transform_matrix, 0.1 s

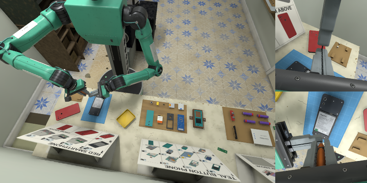R 519 -24 983, -12 27 -96, 39 -87 -30, 15. L 510 -6 950, 38 -87 -31, -92 -40 1, 1. Base. Camera 877 368 1751, -48 -8 -88, -14 99 -2
right matrix: 0.911 0.393 -0.123 0.519 0.412 -0.870 0.270 -0.024 -0.001 -0.296 -0.955 0.983; gripper: 0.015
left matrix: 0.128 -0.917 0.377 0.510 -0.282 -0.398 -0.873 -0.006 0.951 0.005 -0.310 0.950; gripper: 0.001
base: 0.000 0.000 0.000

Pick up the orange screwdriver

right matrix: 0.911 0.393 -0.124 0.518 0.412 -0.871 0.268 -0.023 -0.002 -0.295 -0.955 0.981; gripper: 0.000
left matrix: 0.123 -0.917 0.379 0.510 -0.277 -0.398 -0.874 -0.007 0.953 0.003 -0.303 0.951; gripper: 0.021
